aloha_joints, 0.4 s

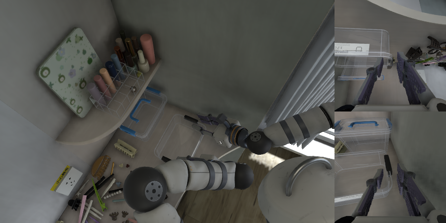R joints 137 24 63 117 28 46 95, 526 42 821, 71 49 -50, 57 -82 0, 31. L joints 151 13 62 127 85 101 -26, 402 163 824, 50 58 -64, -75 66 0, 31. Torso joints 339. Camera 189 204 1623, 47 -7 -88, -30 -95 -8
[2.644, 0.223, 1.086, 2.219, 1.487, 1.769, -0.452, 0.26, 2.393, 0.422, 1.104, 2.037, 0.491, 0.808, 1.665, 0.26, 0.339]

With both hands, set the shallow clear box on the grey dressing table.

[2.744, 0.215, 1.202, 2.202, 1.632, 1.823, -0.504, 0.26, 2.546, 0.490, 1.119, 2.124, 0.653, 0.794, 1.607, 0.26, 0.339]
